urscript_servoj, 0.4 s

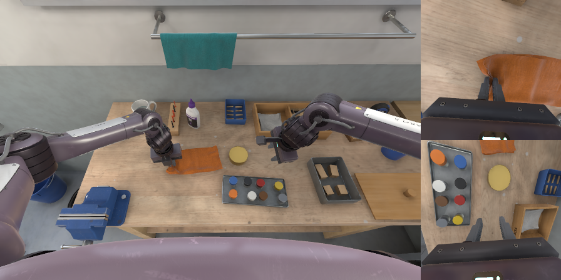R joints 70 58 -89 109 -65 -25 37, 471 -228 141, 25 4 -97, 96 13 26, 38. L joints 60 33 -91 75 -63 -20 137, 491 163 13, 4 -3 -100, 16 -99 4, 7. Torso joints 920. Base. Head 0 56. Camera 126 -1 739, 56 0 -83, 0 -100 0
servoj([1.2137, 1.0153, -1.5570, 1.9059, -1.1369, -0.4371, 0.6454]) # right
rq_move(167) # right
servoj([1.0464, 0.5703, -1.5812, 1.3087, -1.0966, -0.3427, 2.3849]) # left
rq_move(238) # left
set_torso([0.920])
set_base([0.000, 0.000, 0.0000])
set_head([-0.0006, 0.9782])

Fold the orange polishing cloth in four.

servoj([1.2142, 1.0146, -1.5568, 1.9047, -1.1375, -0.4362, 0.6453]) # right
servoj([1.0423, 0.5580, -1.5823, 1.3002, -1.0936, -0.3461, 2.3860]) # left
rq_move(242) # left
set_base([0.000, 0.000, 0.0001])
